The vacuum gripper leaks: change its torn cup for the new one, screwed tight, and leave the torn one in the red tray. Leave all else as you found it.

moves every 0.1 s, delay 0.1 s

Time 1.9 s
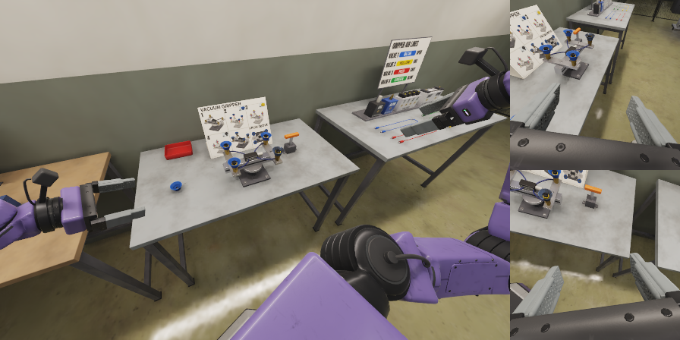C545 R611559358477576561572471563094e616585275 L425590316572539558559511420094e398530211 E459545

hold
B500500497
B500500490
B500500480
R501500499 B500500469
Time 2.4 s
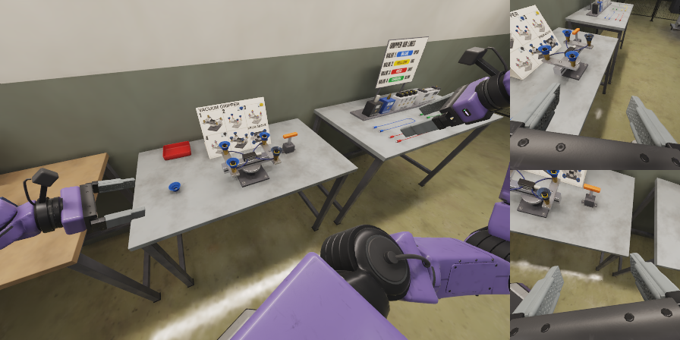C545 R611559358477576561572471563094e616585275 L425590316572539558559511420094e398530211 E459545

B500500459
R502500499 L502500501 B500500450
B500500442
B500500435
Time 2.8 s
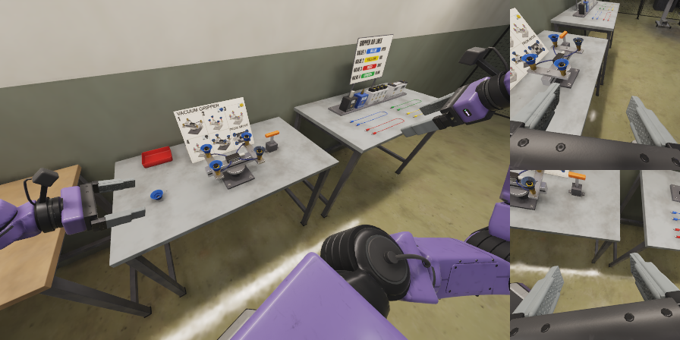C545 R612559358477576561572471563094e615585277 L425590316572539558559511420094e398530208 E459545

R501500499 B500500428
B500500423
B500500418
R501500499 B500500416
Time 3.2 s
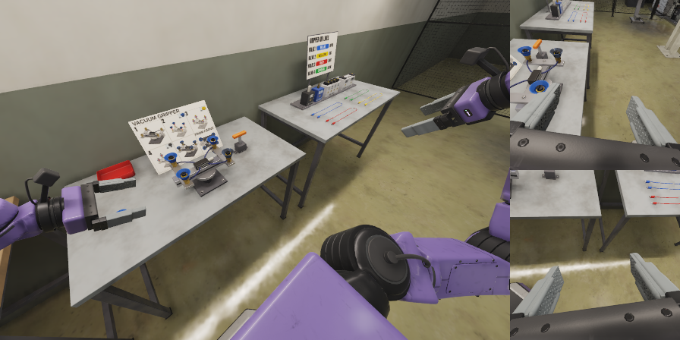C545 R612559358477576561572471563094e615584278 L425590316572539558559511420094e398530208 E459545

B500500414
B500500414
B500500414
B500500416
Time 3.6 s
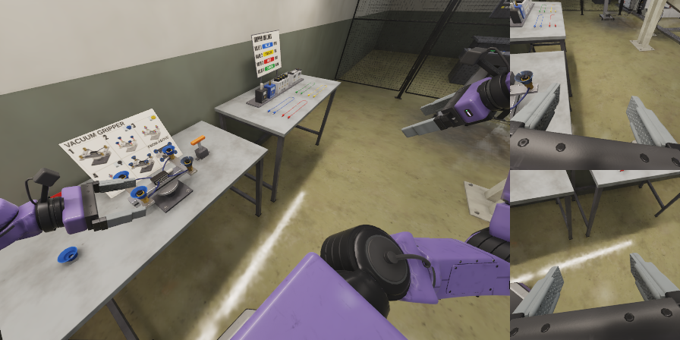C545 R612559358477576561572471563094e615585278 L425590316572539558559511420094e398530207 E459545

B500500420
B500500425
B500500431
B500500438
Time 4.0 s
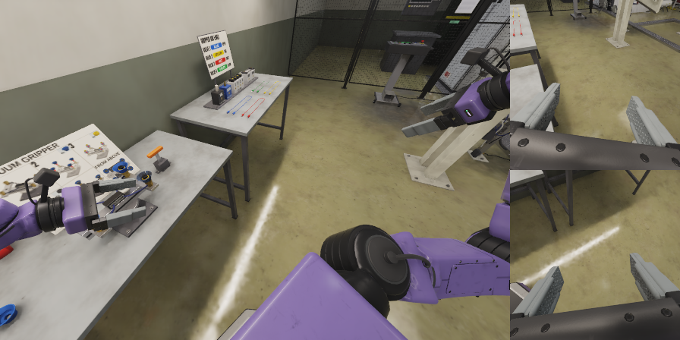C545 R612559358477576561572471563094e615585277 L425590316572539558559511420094e398530208 E459545

B500500446
R499500500 B500500454
B500500464
R498500501 B500500474
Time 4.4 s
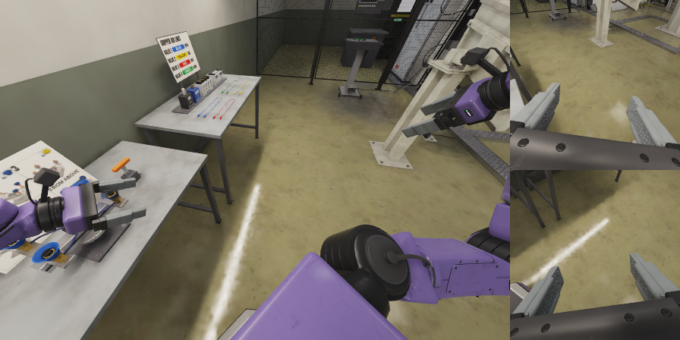C545 R612559358477576561572471563094e615585276 L425590316572539558559511420094e398530209 E459545

L499500499 B500500485
R497499501 L498500499 B501500493
B507500499
B516500501
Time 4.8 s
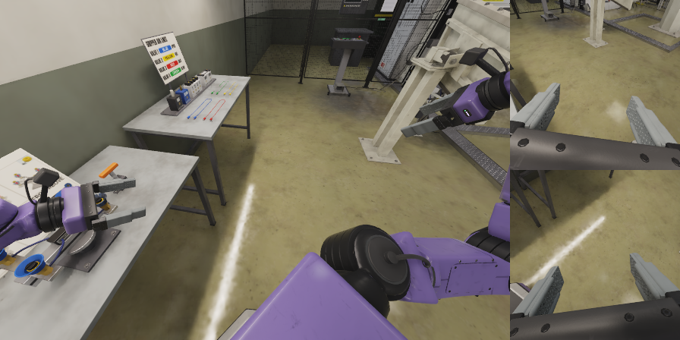C545 R611559358477576561572471563094e616585275 L425590316571539558559511420094e397530211 E459545

R498500502 B527500501
L497502503 B537500500
B546500500
B554500500
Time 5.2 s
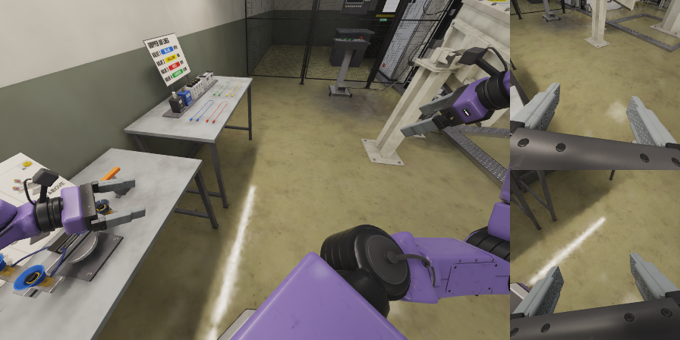C545 R611559358477576561572471563094e617585274 L425590316571539558559512420094e399530209 E459545

B561500501
B567500500
B571500500
B573500500
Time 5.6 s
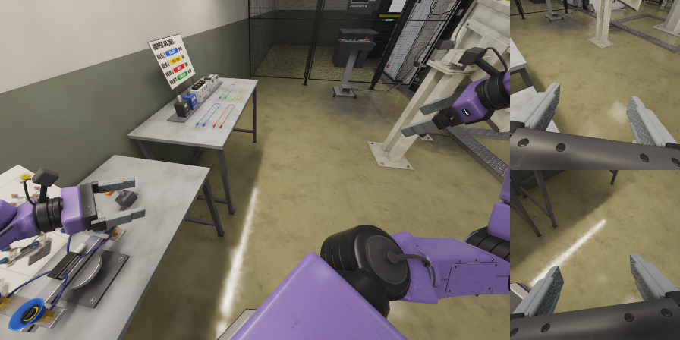C545 R611559358477576561572471563094e618585273 L425590316571539558559511420094e400530208 E459545

B573500500
B572500500
B569500500
B564500500
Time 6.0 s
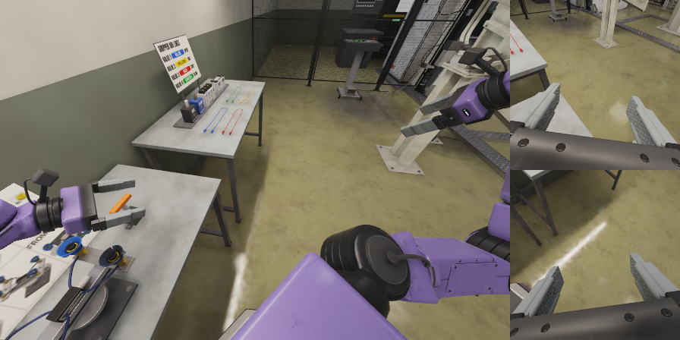C545 R611559358477576561572471563094e617585275 L425590316572539558559511420094e398530210 E459545

B558500500
B551500500
B543500500
B533500500
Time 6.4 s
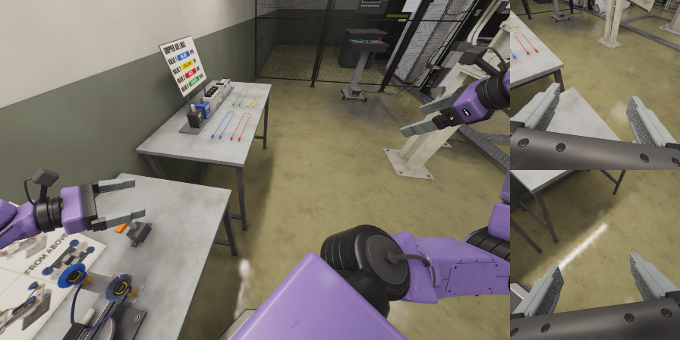C545 R611559358478576561572471563094e618584273 L425590316572539558559511420094e399530208 E459545

B523500500
B512500500
B504500504
B500500514
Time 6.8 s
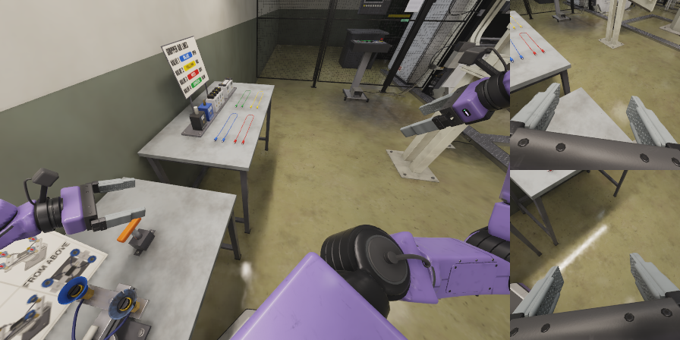C545 R611559358478576561572471563094e617584274 L425590316572539558559511420094e398530210 E459545

B499500529
R498499501 L498500499 B499500544
B500500557
B500500567
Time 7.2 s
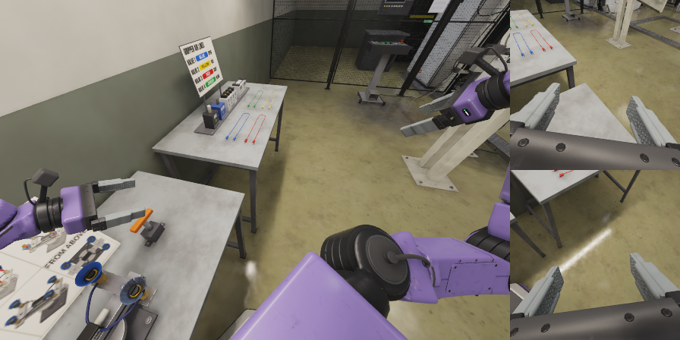C545 R611559358477576561572472563094e617585273 L425590316571539558559511420094e397530213 E459545

R498500500 L498500499 B500500574
B500500578
B500500579
R499500500 B500500578
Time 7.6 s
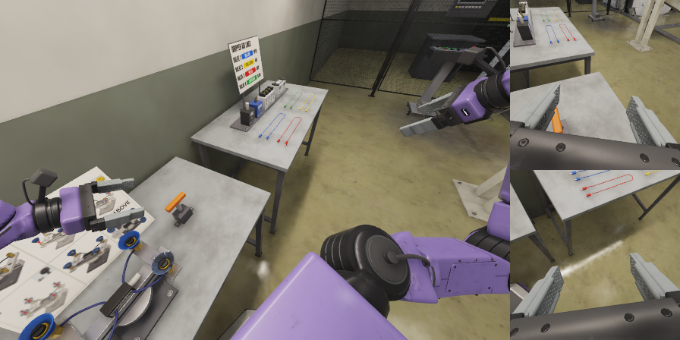C545 R611559358477576561572471563094e618585272 L425590316572539558559511420094e397530214 E459545

B500500573
B500500565
B500500554
R502500499 B500500542
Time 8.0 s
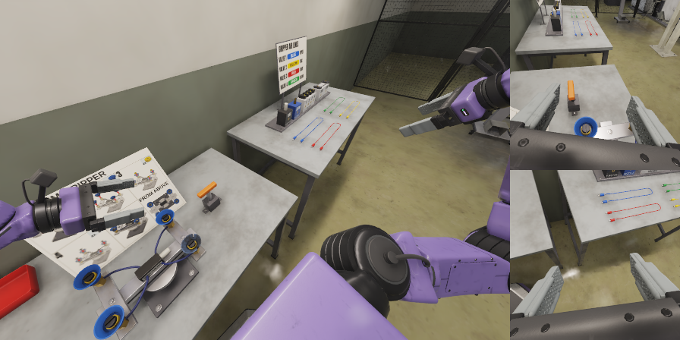C545 R611559358477576561572471563094e618585273 L425590316572539558559511420094e398530212 E459545

R502500499 L502500500 B500500528
R502500499
R502500499 L502500501
R502500499
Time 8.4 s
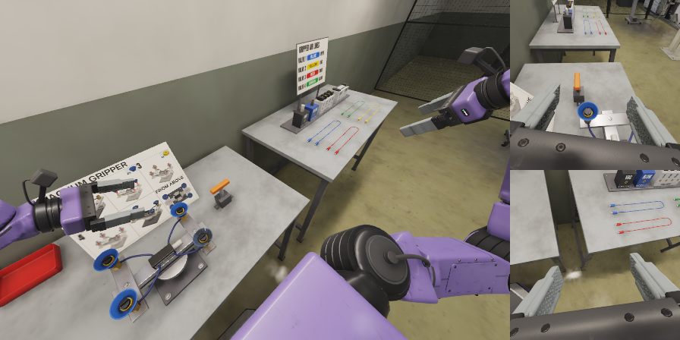C545 R611559358478576561572471563094e617585275 L425590316572539558559511420094e398530210 E459545

hold
hold
hold
hold
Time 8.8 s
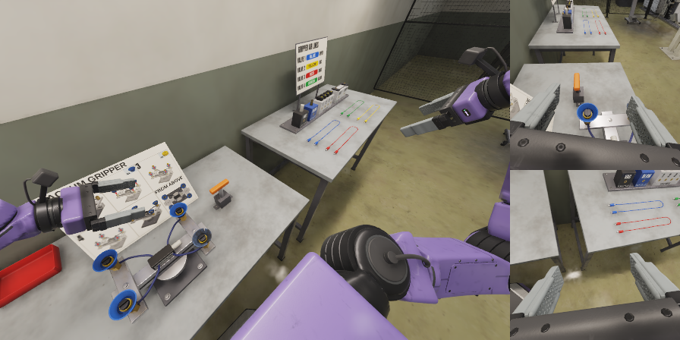C545 R611559358477576561572471563094e616585275 L425590316572539558559511420094e397530211 E459545

R500504500e500504500 L500504500e500504500
R500511500e500511500 L500511500e500511500
R500521500e500521500 L500521500e500520500
R500529500e500529499 L500530500e499528501
R500535500e499534498 L500535500e498532501
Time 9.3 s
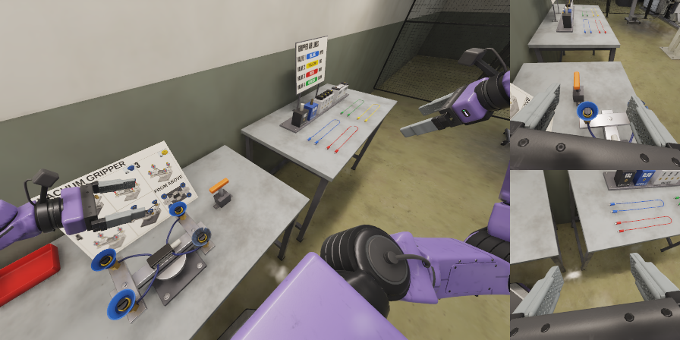C545 R611560358477576561572471563094e616585275 L425590316571539558559511420094e397530211 E459545

R500533500e500532499 L500533500e499531501
R500532500e500531499 L500531500e499530500
R500528500e500528500 L500528500e500528500
R500528500e500528500 L500528500e500528500
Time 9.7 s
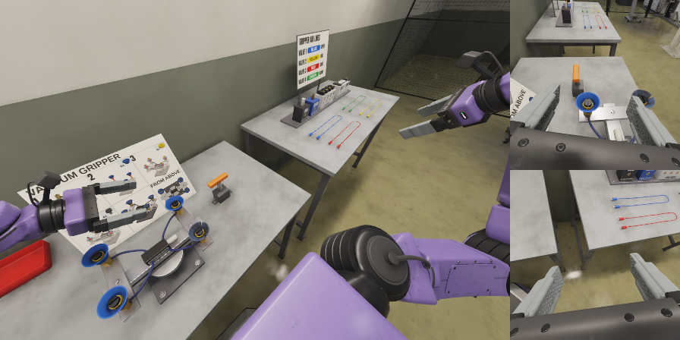C545 R611561358477576561572471563094e616586275 L425592316572539558559511420094e397530211 E459545

R500524500e500525501 L500524500e501526499
R500517500e501519502 L500518500e502521498
hold
hold
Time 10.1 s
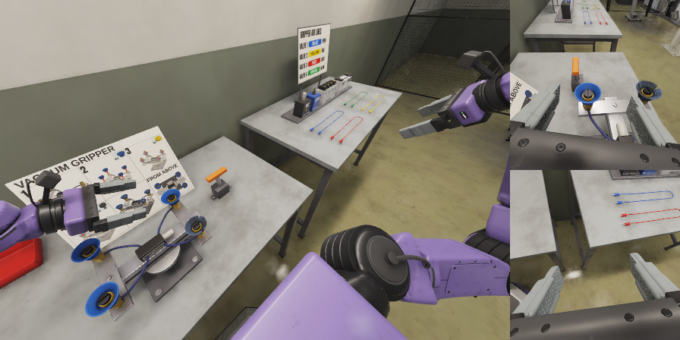C545 R611560358477576561572471563094e616585275 L425591316572539558559511420094e397530211 E459545

hold
hold
hold
E509501
E533502
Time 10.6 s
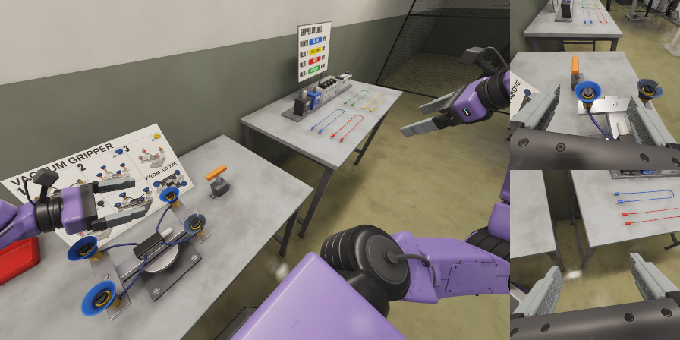C545 R611559358477576561572471563094e616585275 L425590316571539558559511420094e397530211 E459545

E567504
E602506
E626507
E636508
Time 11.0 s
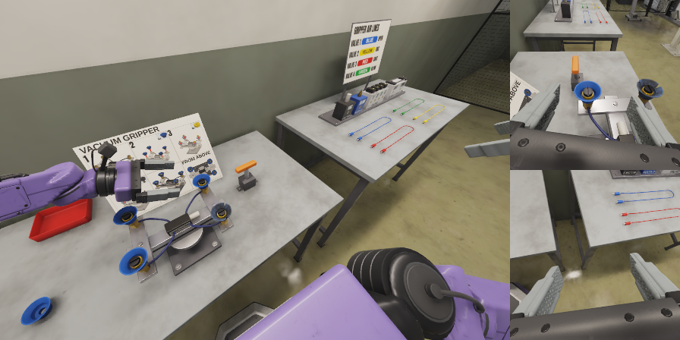C546 R642559324495576565587471541094e625584243 L451590333585539537535511407094e396529239 E475546

E628508
E605506
E569504
hold
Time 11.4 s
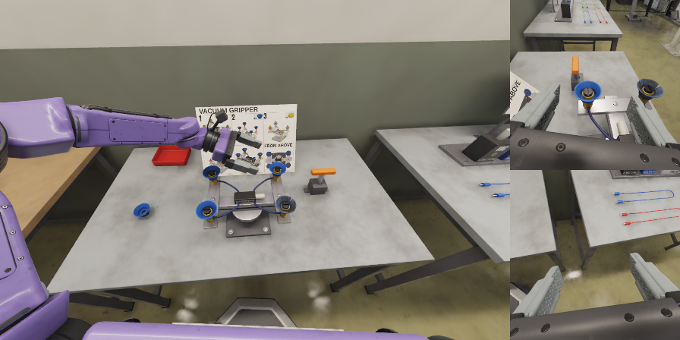C547 R670558243527576559596471493094e615584181 L509589345592539491485511402094e415529290 E504547

hold
hold
hold
R499500500
hold
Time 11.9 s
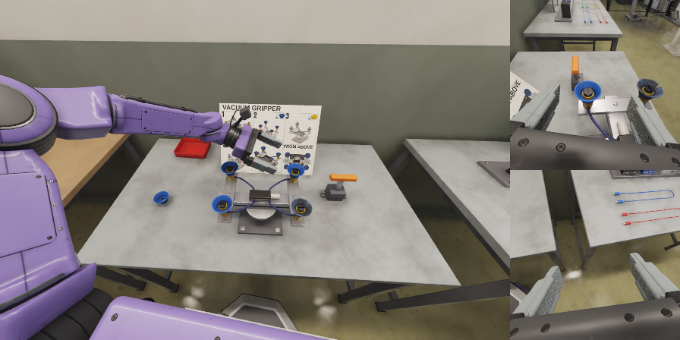C548 R671558229532576557595471485094e611583171 L518589344591539483477511403094e420529297 E509548

R499500501500500500461 L499499499500500500480
R491502512500503503500 L494496492499499500500
R481505527499508508500 L486491482499498500500
R468508543499513512500 L477486469498497501500
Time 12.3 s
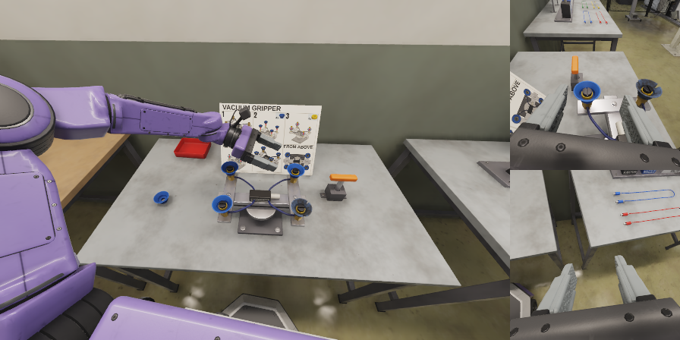C548 R670558230531577556595473484055e611584171 L518589343591539483478511403074e420528296 E509548

R460510554498516515500 L469481459498496501500
R454511560498518516500 L465478451497495501500
R454511561497519516500 L463477448497495501500
R458510555498517515500 L467480453496495501500
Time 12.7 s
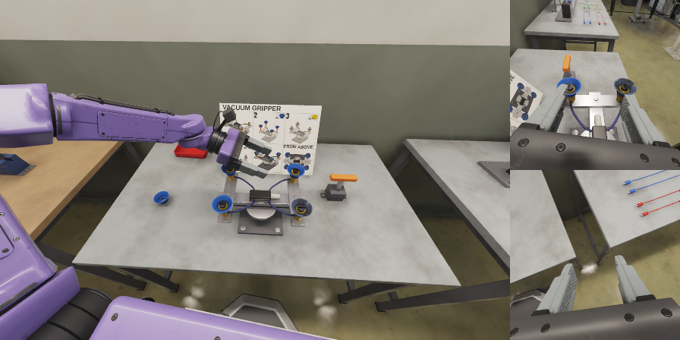C548 R658561247528582549594487468055e615584176 L508583331591539487483509402074e410523285 E509548

R465508546498515512500 L472485461496496502500e467497453
R471507539498512510500 L478489467496496502500e450526468
R474507536498511509500 L480491471496496502500e433559481
R469509542498513510500 L481491473496495501500e425587488
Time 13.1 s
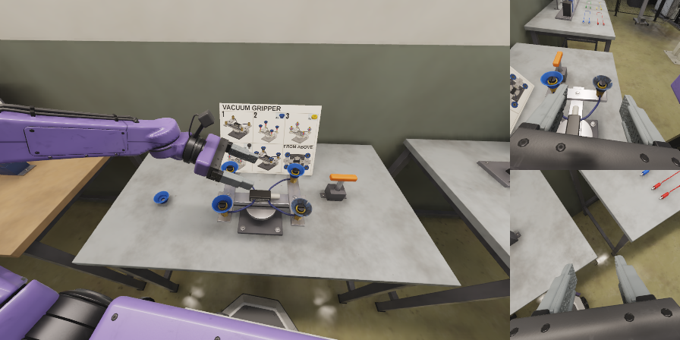C548 R647564261524587543588498453055e622581184 L500578318591540490488504401074e397522269 E509548

R462511550497516511500 L480491477496493500500e435597490
R456514557497519513500 L484493485497493500500e457576491
R455517561496521513500 Le478546495
R455521562496522513500 L497499498
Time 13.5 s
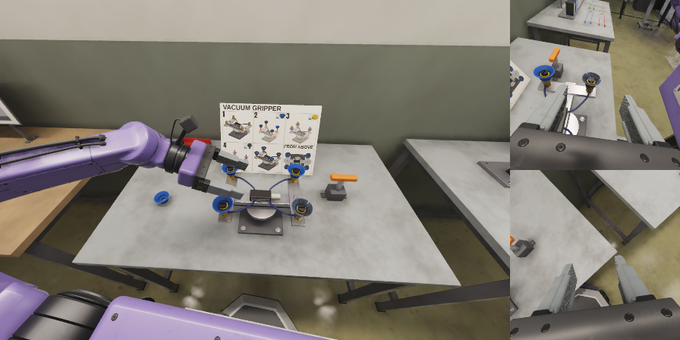C548 R636568277520591536579507439055e629577195 L495575311592540495494500400074e377548266 E509548

R455523561495522512500
R455524561495522512500
R454525560495521511500
R455527560495521510500
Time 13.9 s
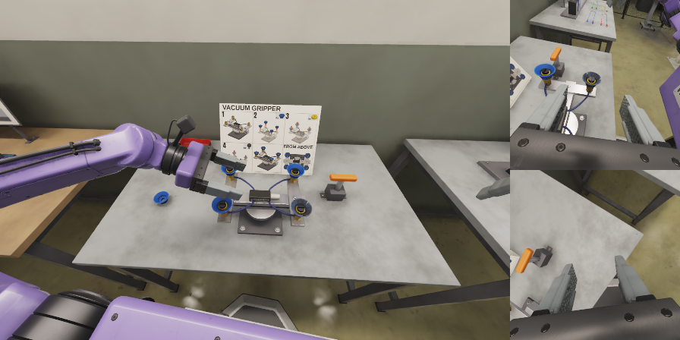C548 R621575296515595526561512422055e634572214 L494576310591540496495500400074e374553265 E509548

R455530559495521510500
R456532559495522510500
R457533559495522509500e489498566
R457533559495522509500e484504568
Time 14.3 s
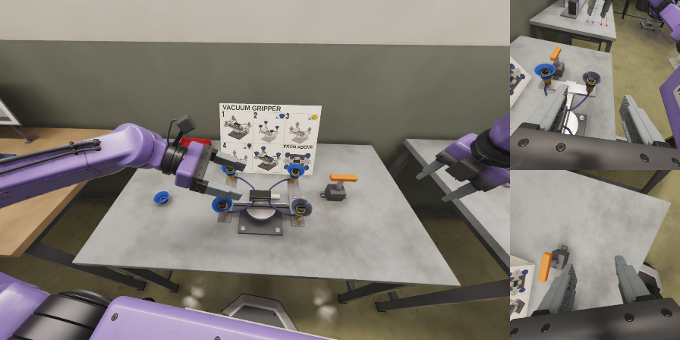C548 R608584314510598517540512409055e634567233 L494576310591540495495500400074e374553265 E509548

R456534559494521508500
R456534559494521508500
R457535558494521507500
R458536557494521506500
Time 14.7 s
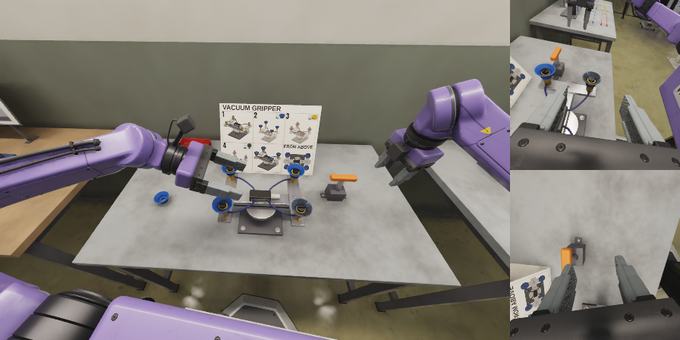C548 R594594332505600508517507402055e628568255 L494576310591540495495500400074e375553265 E509548

R460537553494520505500
R470539541495515504500
R481540526497510503500
R492531512
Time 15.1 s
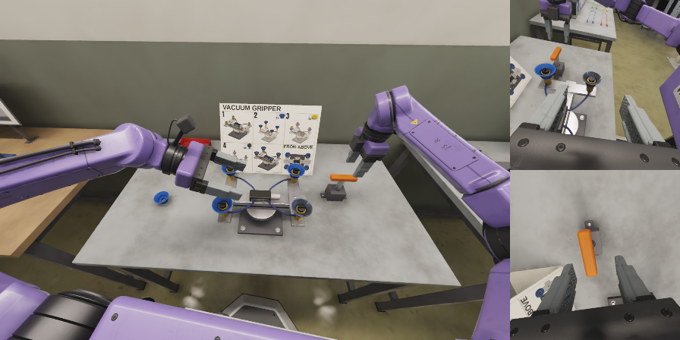C548 R583604346501600501498501400055e617571273 L494576310591540495495500400074e375553265 E509548

hold
hold
hold
hold
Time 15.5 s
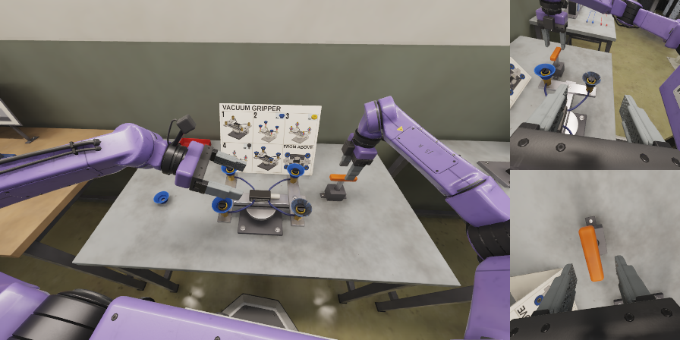C548 R581612349500600500494500400055e615575275 L494576310591540495495500400074e374553265 E509548

hold
hold
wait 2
R502511500500499500500
R503522500
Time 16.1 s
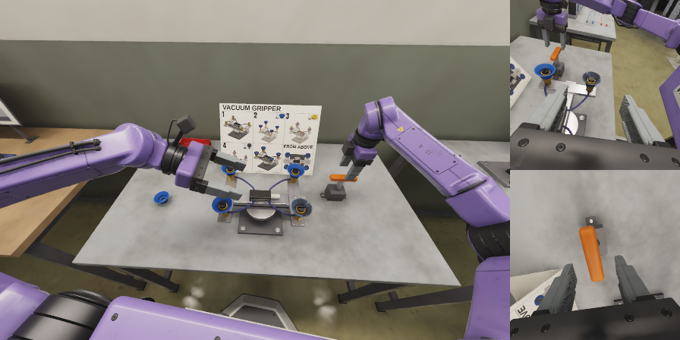C548 R581612349500600500494500400055e615576275 L494576310591540495495500400074e375553265 E509548

R504532500
R503535500501499500500
R502535500
R501532499
